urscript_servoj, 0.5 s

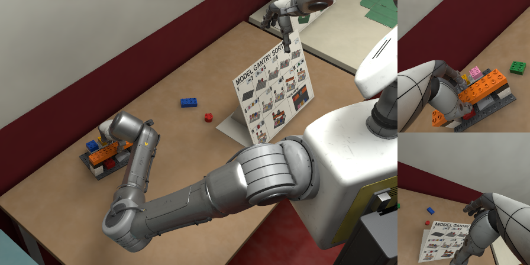R joints 92 50 -58 110 -110 97 -103, 559 -53 501, 0 0 -100, 100 0 0, 104, tips 9 -10 133, 25 112 135, 7 113 135, -11 113 131. L joints 18 45 -30 93 19 -61 54, 651 422 88, 1 -1 -100, -96 -29 0, 25, tips 15 -31 134, 25 -72 135, 6 -72 135, -11 -47 60. Torso joints 931. Base. Camera -386 624 1306, 61 -30 -74, -37 -93 7
servoj([1.6012, 0.8663, -1.0067, 1.9275, -1.9257, 1.6853, -1.8054]) # right
rq_move(0) # right
set_thumb([0.009, -0.010, 0.133]) # right
set_index([0.025, 0.112, 0.135]) # right
set_middle([0.007, 0.113, 0.135]) # right
set_ring([-0.011, 0.113, 0.131]) # right
servoj([0.3081, 0.7924, -0.5254, 1.6258, 0.3386, -1.0631, 0.9352]) # left
rq_move(193) # left
set_thumb([0.015, -0.031, 0.134]) # left
set_index([0.025, -0.072, 0.135]) # left
set_middle([0.006, -0.072, 0.135]) # left
set_ring([-0.011, -0.047, 0.060]) # left
set_torso([0.931])
set_base([0.000, 0.000, 0.0000])

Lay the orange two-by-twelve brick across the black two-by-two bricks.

servoj([0.3064, 0.7939, -0.5236, 1.6240, 0.3410, -1.0595, 0.9320]) # left
rq_move(229) # left
set_thumb([0.016, -0.071, 0.116]) # left
set_index([0.023, -0.050, 0.127]) # left
set_middle([0.006, -0.052, 0.126]) # left
set_ring([-0.011, -0.046, 0.060]) # left
set_base([0.000, 0.000, 0.0004])
